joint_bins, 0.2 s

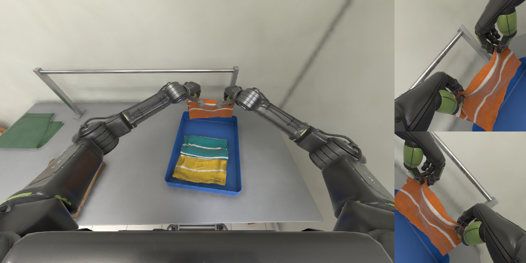R joints 57 35 -61 91 22 -56 43, 650 -159 194, 36 -4 -93, 91 21 35, 0, tips 18 46 121, 21 60 126, 4 58 125, -13 52 122, -27 55 109. L joints 65 18 -68 74 29 -46 32, 676 11 194, 37 -5 -93, -81 47 -35, 0, tips 17 -47 120, 22 -60 125, 4 -59 124, -13 -56 122, -28 -57 110. Torso joints 472. Base. Head 0 52. Camera 100 -1 653, 61 0 -79, 0 -100 0

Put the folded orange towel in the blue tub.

128 127 127 126 129 129 127 1 128 128 128 128 128 128 128 128 128 128 128 128 128 128 128 129 126 127 123 131 130 125 0 128 128 128 128 128 128 128 128 128 128 128 128 128 128 128 128 128 128 128 128 128
